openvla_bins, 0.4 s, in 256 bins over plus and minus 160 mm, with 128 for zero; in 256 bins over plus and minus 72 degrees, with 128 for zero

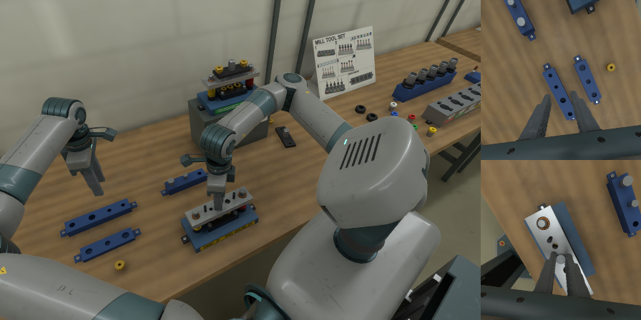R -66 132 893, -5 69 72, 6 -72 69, 19. L -413 73 850, -5 69 72, 23 71 -66, 41. Base. Camera 862, 5 -69 -72

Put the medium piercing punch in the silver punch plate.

128 128 128 128 128 128 67 128 128 128 128 128 128 81 128 128 128
